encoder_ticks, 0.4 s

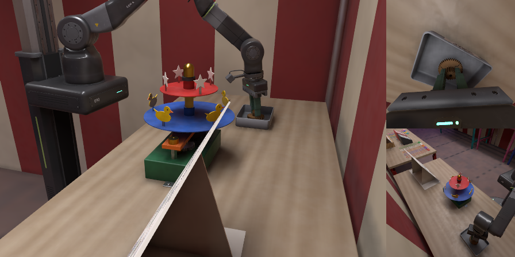R joints -23 67 63 3 43 -20, 680 201 37, 10 8 -99, -65 76 0, 22. Torso joints 497. Base. Camera 959 -911 426, -40 83 -38, 90 43 -1
1787,2811,2762,2084,2535,1825,22,497,0,0,2048

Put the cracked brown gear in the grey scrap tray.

1789,2820,2761,2091,2523,1818,0,498,0,0,2048
